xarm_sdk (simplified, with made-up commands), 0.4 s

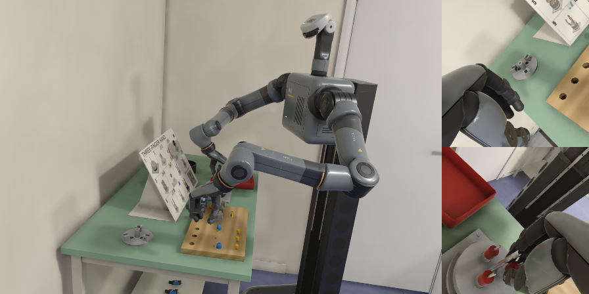R 388 -131 98, 3 0 -100, -100 9 -3, 7, tips 17 35 123, 24 58 124, 6 59 124, -14 43 56. L 528 376 172, 0 0 -100, -81 59 0, 23, tips 16 -27 124, 25 -67 125, 6 -66 125, -13 -40 67. Base. Camera 692 1313 679, -20 -94 -29, -98 18 8
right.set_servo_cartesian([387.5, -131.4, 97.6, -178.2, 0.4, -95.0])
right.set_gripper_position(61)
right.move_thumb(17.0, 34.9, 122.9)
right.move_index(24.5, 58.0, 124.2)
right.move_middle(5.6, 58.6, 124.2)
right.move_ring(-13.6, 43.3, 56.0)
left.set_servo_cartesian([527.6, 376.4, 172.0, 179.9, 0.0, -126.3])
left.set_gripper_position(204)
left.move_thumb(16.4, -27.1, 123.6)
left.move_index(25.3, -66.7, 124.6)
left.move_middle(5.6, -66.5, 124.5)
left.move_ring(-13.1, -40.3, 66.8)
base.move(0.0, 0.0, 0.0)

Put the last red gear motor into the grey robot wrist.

right.set_servo_cartesian([387.3, -131.3, 90.1, -178.2, 0.4, -95.0])
right.set_gripper_position(0)
right.move_thumb(18.4, 47.9, 118.8)
right.move_index(23.5, 51.3, 121.7)
right.move_middle(5.6, 51.8, 121.2)
right.move_ring(-13.4, 43.4, 56.0)
left.set_servo_cartesian([527.5, 376.4, 171.6, 179.9, 0.0, -126.3])
left.move_thumb(16.5, -26.7, 123.6)
left.move_index(25.4, -66.8, 124.6)
left.move_ring(-13.2, -40.2, 66.0)
